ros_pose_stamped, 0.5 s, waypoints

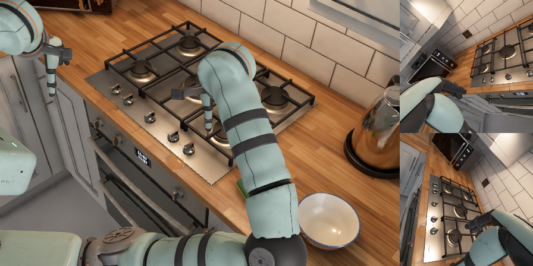R 354 -379 1230, 0 3 -100, 100 5 0, 76, tips 13 -3 105, 18 84 106, 3 87 105. L 398 -77 1270, 0 0 -100, -100 0 0, 81, tips 13 10 103, 18 -89 104, 3 -90 105. Camera -288 -360 1827, 70 -1 -72, 2 -100 3
right_pose: {position: {x: 0.3535, y: -0.3791, z: 1.2299}, orientation: {x: -0.688, y: -0.725, z: -0.011, w: 0.013}}
right_gripper: {position: 0.0760}
right_thumb: {thumb_x: 0.0127, thumb_y: -0.0032, thumb_z: 0.1053}
right_index: {index_x: 0.0178, index_y: 0.0837, index_z: 0.1058}
right_middle: {middle_x: 0.0034, middle_y: 0.0870, middle_z: 0.1053}
left_pose: {position: {x: 0.3985, y: -0.0766, z: 1.2700}, orientation: {x: 0.707, y: -0.707, z: -0.001, w: 0.000}}
left_gripper: {position: 0.0806}
left_thumb: {thumb_x: 0.0127, thumb_y: 0.0103, thumb_z: 0.1033}
left_index: {index_x: 0.0178, index_y: -0.0890, index_z: 0.1043}
left_middle: {middle_x: 0.0034, middle_y: -0.0895, middle_z: 0.1053}

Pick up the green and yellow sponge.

right_pose: {position: {x: 0.3700, y: -0.4346, z: 1.1317}, orientation: {x: -0.612, y: -0.788, z: -0.038, w: 0.057}}
right_gripper: {position: 0.0806}
right_thumb: {thumb_x: 0.0127, thumb_y: -0.0082, thumb_z: 0.1043}
right_index: {index_x: 0.0178, index_y: 0.0867, index_z: 0.1048}
right_middle: {middle_x: 0.0034, middle_y: 0.0871, middle_z: 0.1053}
left_pose: {position: {x: 0.3985, y: -0.0766, z: 1.2702}, orientation: {x: 0.707, y: -0.707, z: 0.000, w: 0.000}}
